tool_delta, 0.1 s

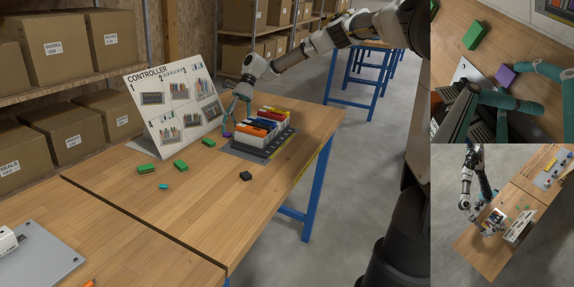R 58 518 1057, -35 79 -51, 46 62 64, 58, tips 0 53 154, 23 13 199, -22 12 200. Base. Camera 1398, 1 48 88, 100 -2 0

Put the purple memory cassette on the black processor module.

R500500501500500500495t500500500i489494497m499501500 B500500500
